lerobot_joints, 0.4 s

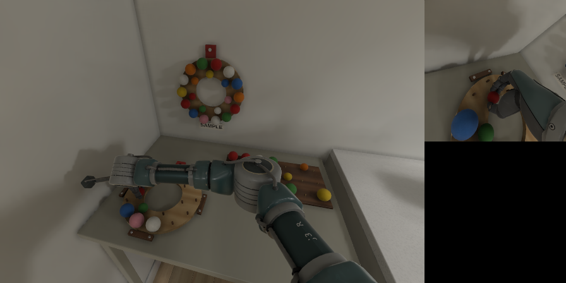R joints 79 -1 -91 74 44 -72 72, 599 192 32, 0 0 -100, 99 16 0, 24, tips 15 26 124, 24 64 125, 6 66 125, -10 43 57, -22 42 52. Torso joints 671. Base. Head -7 36. Camera 141 -12 558, 81 -10 -58, -13 -99 0
{"j1.pos": 78.6, "j2.pos": -0.5, "j3.pos": -91.0, "j4.pos": 74.1, "j5.pos": 43.8, "j6.pos": -72.5, "j7.pos": 72.4, "grip.pos": 25, "thumb_x.pos": 15.5, "thumb_y.pos": 26.4, "thumb_z.pos": 124.1, "index_x.pos": 23.6, "index_y.pos": 64.5, "index_z.pos": 125.3, "middle_x.pos": 6.1, "middle_y.pos": 65.5, "middle_z.pos": 124.8, "ring_x.pos": -10.4, "ring_y.pos": 43.0, "ring_z.pos": 57.2, "little_x.pos": -21.5, "little_y.pos": 41.7, "little_z.pos": 52.2, "t1.pos": 670.7, "forward.pos": 0.0, "left.pos": 0.0, "turn_left.pos": 0.0, "pan.pos": -7.4, "tilt.pos": 35.5}

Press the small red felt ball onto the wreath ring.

{"j1.pos": 77.2, "j2.pos": -0.9, "j3.pos": -91.6, "j4.pos": 72.6, "j5.pos": 42.8, "j6.pos": -71.1, "j7.pos": 72.4, "grip.pos": 7, "thumb_x.pos": 20.4, "thumb_y.pos": 66.7, "thumb_z.pos": 105.0, "index_x.pos": 20.8, "index_y.pos": 42.9, "index_z.pos": 116.1, "middle_x.pos": 5.4, "middle_y.pos": 47.1, "middle_z.pos": 116.4, "ring_x.pos": -10.5, "ring_y.pos": 43.1, "ring_z.pos": 57.1, "little_x.pos": -21.5, "little_y.pos": 41.7, "little_z.pos": 51.2, "t1.pos": 670.4, "forward.pos": -0.1, "left.pos": 0.1, "turn_left.pos": 0.0, "pan.pos": -7.4, "tilt.pos": 35.5}
